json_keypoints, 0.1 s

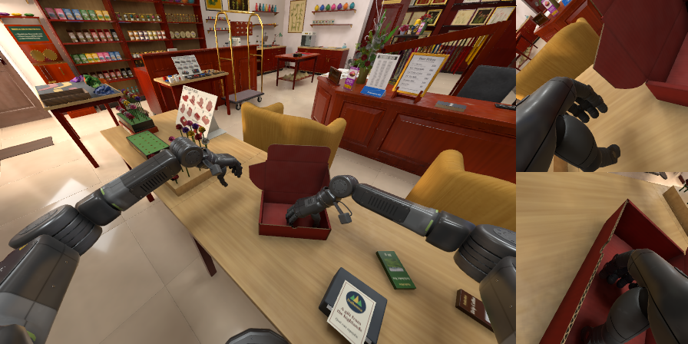R 473 -156 827, -1 -5 -100, 6 100 -5, 71, tips 15 4 124, 21 89 125, 4 89 126, -13 90 121, -28 90 109. L 586 119 954, 10 -9 -99, -74 65 -14, 47, tips 15 -16 124, 21 -77 126, 4 -78 125, -13 -78 122, -28 -80 109. Base. Head 2 38. Camera 98 2 1399, 77 2 -64, 3 -100 0
{"right": {"points": [473.8, -149.3, 947.0, 470.2, -201.0, 829.7, 475.7, -110.6, 824.7], "thumb": [14.6, 3.7, 124.2], "index": [21.0, 89.4, 125.3], "middle": [3.9, 89.4, 125.5], "ring": [-12.6, 90.4, 121.2], "little": [-27.6, 90.1, 108.9]}, "left": {"points": [573.9, 129.3, 1072.8, 561.5, 140.5, 949.4, 611.1, 96.9, 958.5], "thumb": [15.2, -15.9, 124.1], "index": [21.2, -77.5, 125.6], "middle": [4.1, -77.8, 125.0], "ring": [-12.7, -78.1, 121.8], "little": [-27.9, -80.3, 109.3]}, "base": [0.0, 0.0, 0.000], "head": [0.030, 0.658]}

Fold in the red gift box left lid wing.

{"right": {"points": [473.3, -149.4, 935.4, 469.9, -201.1, 818.1, 475.7, -110.8, 813.1], "thumb": [14.7, 4.1, 124.2], "index": [21.0, 89.6, 125.3], "middle": [3.9, 89.6, 125.6], "ring": [-12.6, 90.6, 121.2], "little": [-28.0, 91.9, 108.8]}, "left": {"points": [573.5, 128.9, 1072.8, 561.1, 140.3, 949.4, 610.9, 96.5, 958.4], "thumb": [15.3, -16.5, 124.3], "index": [21.4, -77.2, 125.7], "middle": [4.1, -77.8, 125.4], "ring": [-12.7, -78.0, 121.8], "little": [-27.9, -80.0, 109.2]}, "base": [0.0, -0.1, 0.000]}
